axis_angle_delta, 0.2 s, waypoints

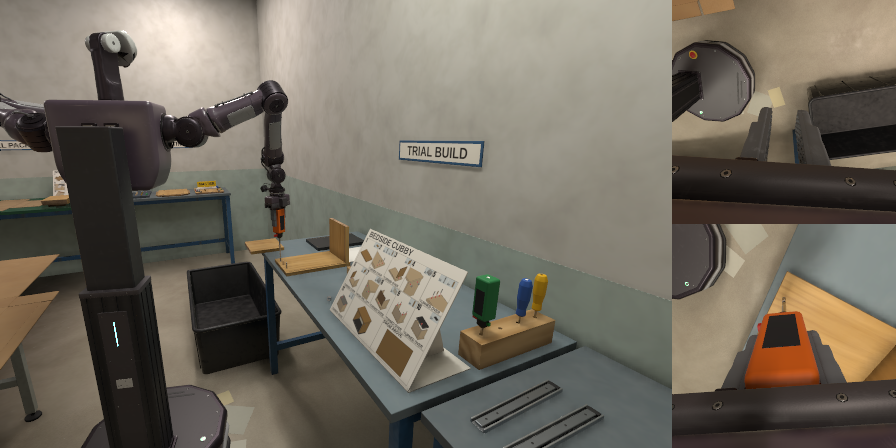R 282 -504 197, 0 -1 -100, 71 -70 0, 42. L 444 293 363, 0 0 -100, 100 0 0, 22. Base. Camera -1201 -494 556, 95 -17 -24, -18 -98 0

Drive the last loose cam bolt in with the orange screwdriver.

right position: 0.1 0.0 1.3; rotation: 0.64 0.01 -0.77 0.7; gripper: 3.2
left position: 0.1 -0.3 0.1; rotation: 0.32 0.93 -0.18 0.3
base: 0.0 0.0 0.0
